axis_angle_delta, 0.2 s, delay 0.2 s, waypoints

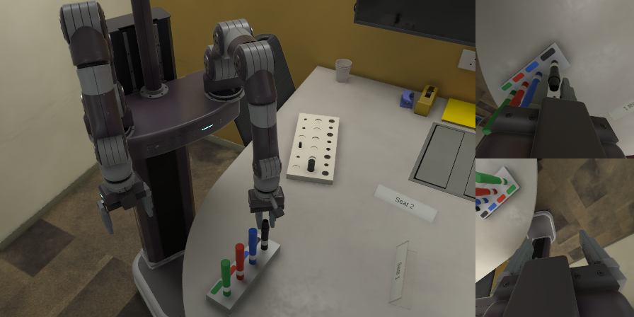R 342 -264 318, 0 0 -100, 0 -100 0, 94. L 418 102 147, 1 0 -100, 42 91 1, 27. Base. Camera 1148 -443 1184, -64 40 -65, 54 84 -1

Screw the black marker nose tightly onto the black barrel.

right position: 0.0 0.0 0.0; rotation: -0.39 -0.92 -0.02 0.1
left position: 0.0 0.0 0.0; rotation: 0.17 -0.15 -0.97 0.4; gripper: 0.0
base: 0.0 0.0 0.0
